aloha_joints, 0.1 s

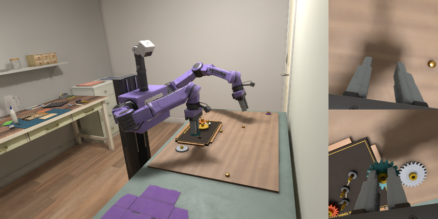R joints 101 42 98 93 -33 -132 -77, 520 -176 899, 0 0 -100, -2 -100 0, 17. L joints 130 34 47 77 -43 -78 -123, 649 259 892, 32 2 -95, 6 -100 1, 38. Torso joints 555. Base. Camera 1012 -1064 1356, -58 76 -31, 81 57 -11
[2.270, 0.596, 0.819, 1.348, -0.744, -1.368, -2.150, 0.40, 1.755, 0.727, 1.713, 1.623, -0.578, -2.299, -1.351, 0.18, 0.555, 0.000, 0.000, 0.000]

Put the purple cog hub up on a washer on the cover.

[2.193, 0.624, 0.829, 1.176, -0.804, -1.294, -2.320, 0.40, 1.789, 0.682, 1.687, 1.722, -0.560, -2.243, -1.250, 0.00, 0.555, 0.000, 0.000, 0.000]
